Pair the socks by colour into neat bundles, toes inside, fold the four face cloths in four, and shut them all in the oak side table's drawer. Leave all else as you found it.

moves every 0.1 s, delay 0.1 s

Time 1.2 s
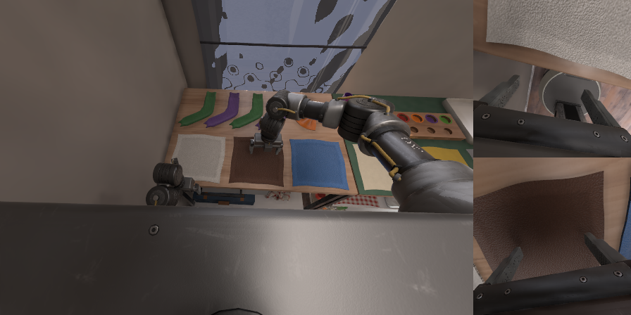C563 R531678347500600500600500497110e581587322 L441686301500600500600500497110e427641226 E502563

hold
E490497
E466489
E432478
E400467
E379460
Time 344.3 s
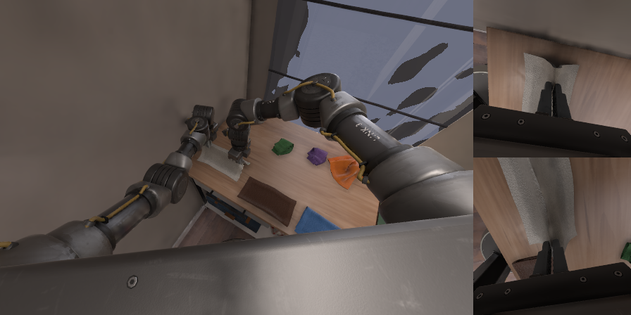C557 R503669356503600504554495584006e549566336 L464669380496600507555496584004e448612301 E494557

R511476515505500497500 L511475516505500497500
R511479516505500497500 L512478517504501497500
R510483514503500497500 L510483515504501498500
R507487511502500498500 L507488511504500498500
R505492507502500498500 L505492507
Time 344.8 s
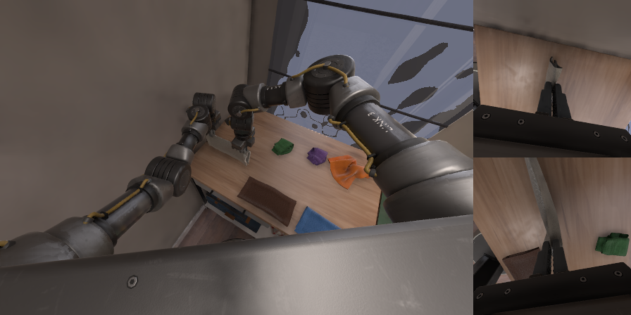C557 R508659363507599510554487583006e551559338 L469659388501599514555488583004e450607304 E494557

R503496504 L503496504
R501499501 L501498502
hold
hold
hold
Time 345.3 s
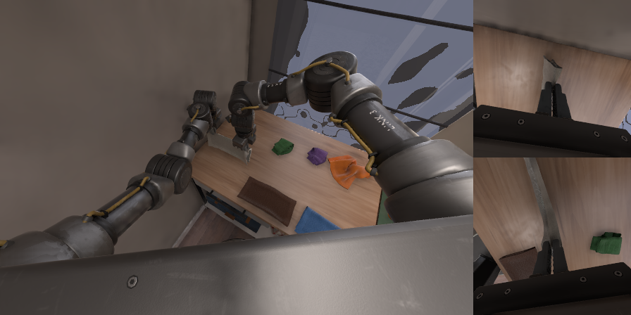C557 R508658364508599512554486583006e551558338 L470658389501599515555487583004e451606305 E494557

hold
hold
R499503498 L499503498501500500500
R497506496501500500500 L498506496502500499500
R495510493502500500500 L495510493
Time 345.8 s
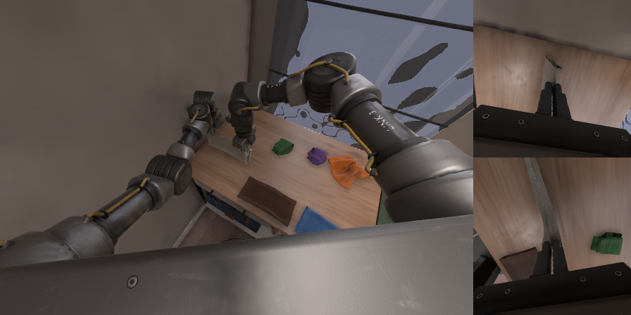C557 R508659364508599512554486583006e551559338 L469659388502599516555486583004e450608304 E494557

R493512490502500499500 L493513490503500498500
R491515486503500498500 L491515486504501498500
R489516483504500498500 L489516483504501497500
R488515480504500498500 L488515481504500497500
R488514479504500498500 L487514480504500497500
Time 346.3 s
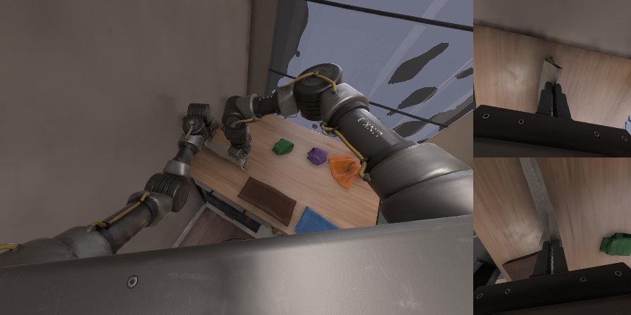C557 R503666357511598517553480582006e546565336 L465667381506598521554479581004e447620293 E494557

R487513479504500497500e477511493 L487513480504500498500
R487513479504500497500e475511492 L487513480504500498500
R487514480504500497500e477512491 L487515480504500497500
R487515480504500498500e477515490 L487516480504501497500
R487516481504500498500 L488516481504501498500
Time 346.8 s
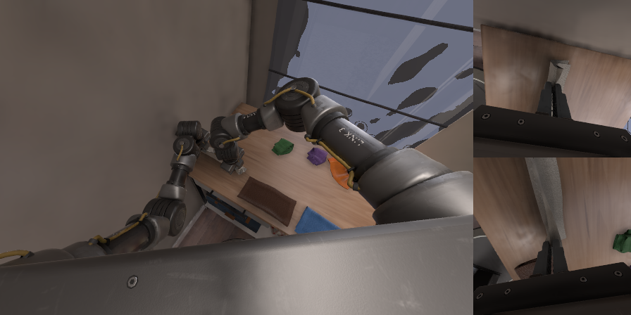C557 R496674346515596524552472580006e535572332 L458674371511595528554471579004e445631279 E494557

R489517481504500497500 L488516481504500498500
R489516481504500497500 L488516482504500497500e497513473
R487516480504500497500 L488516481505500497500
R488515480504500498500 L488516481505500498500
R488515480504500498500 L489515481504500498500
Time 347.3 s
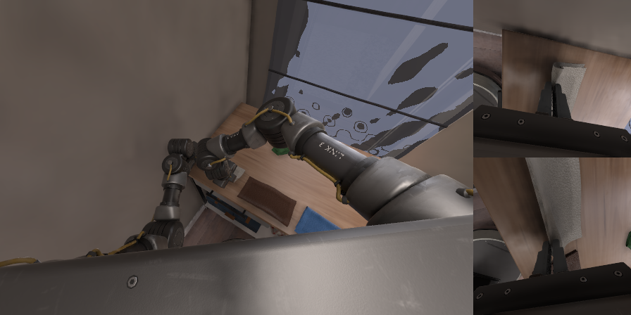C557 R490682336520593530551464578006e523580325 L452682361514593535552463577004e444637264 E494557

R490514483504500498500 L490513484503501498500e501507480
R491512486503500498500 L492511487503500498500e500505483
R493508490502500498500e491514488 L493509490502500498500e501504487
R495505493502500499500e496513491 L495506493502500499500e503502491
R498503496 L498503497e502501496
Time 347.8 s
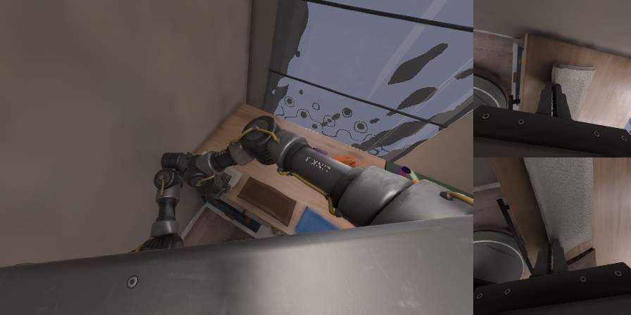C557 R486687330523591535549458576006e517588318 L448688355517590539552458575004e445640257 E494557

Le501500499
hold
hold
R500500500500500500507 L500499499500500500510
R501499500500500500519 L500499499500500500520
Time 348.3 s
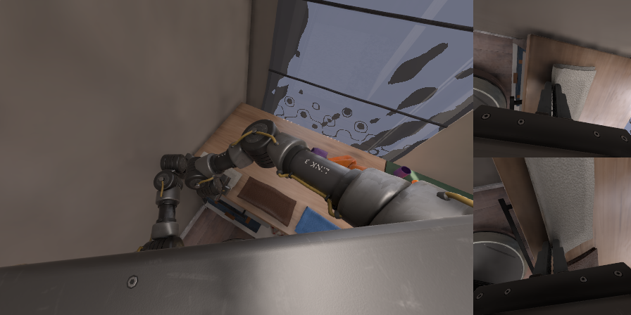C557 R486688329522591536550458576006e516588317 L448688355517590539552458575008e445640256 E494557

L500499500
R500498500 L500499500
hold
hold
hold
hold
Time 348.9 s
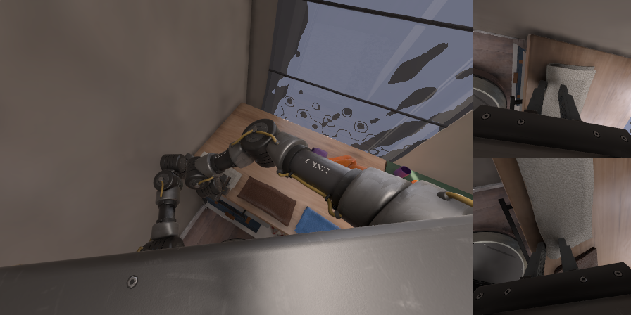C557 R486687330522591536550458576025e516588318 L448687354517590539552458575024e445640256 E494557

hold
R499497498498500501500 L498496498498500500500
R497493495496500502500 L496493496497500501500
R496487493493500503500 L495487494495500503500
R495483492492500504503 L495484492493499505503
R497479494491499505500 L496479494492499505500
R500477495491500505504e518479518 L499477497491499505503
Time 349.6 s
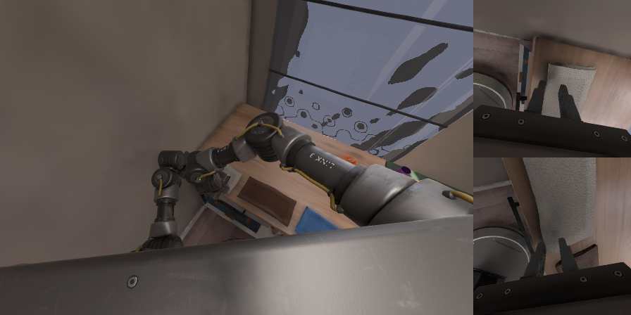C557 R484682327518595527551468580027e521583323 L445682352512594532553467578027e442640258 E494557

R506475499492500505500e521476519 L503475500492500505500
R510475500493500505503e520474518 L508476501492500505500
R515476502494500504500e524468519 L512475503492499504500
R519478503494500504500e525470517 L515476505493499504504
R521480505494500504500 L518479506494499504500
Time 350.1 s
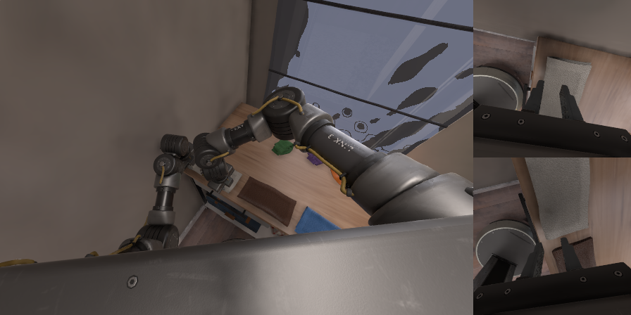C557 R488669326509598515553482583032e533569332 L449669352504598518554482582033e440636269 E494557

R521483505494500503503 L518483507494500504500
R517488505496500502500 L515487507
R512492504497500501500 L511491505497500501500
R506496502 L506496502
hold
